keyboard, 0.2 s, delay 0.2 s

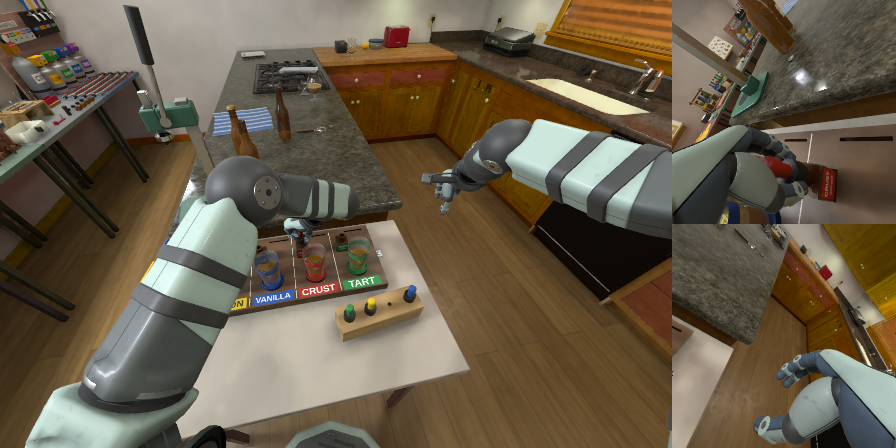R 257 391 456, 0 100 0, 22 0 98, 46, tips 12 10 104, 20 68 106, 6 68 106, -9 34 55. L -103 543 475, -1 100 0, 88 0 -48, 22, tips 13 -22 104, 20 -56 105, 5 -56 105, -8 -36 47. Base. Camera 642, 0 71 70, 100 0 0

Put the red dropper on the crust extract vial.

L> f1 x15
